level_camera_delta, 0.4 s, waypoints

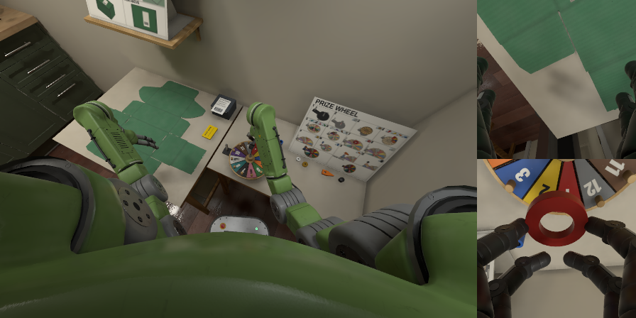R 111 652 415, 15 96 25, -86 0 50, 51, tips 19 -33 146, 18 34 147, -18 14 142, -18 -14 142. L -455 648 340, 0 100 0, 81 0 58, 126, tips 18 74 147, 18 -74 147, -18 -74 147, -18 74 147. Base. Camera 794, 0 90 43, 100 0 0

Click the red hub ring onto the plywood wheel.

R459537463499500500485t500515497i500477494m500499500r500500500 L500500500500500500500 B500500500
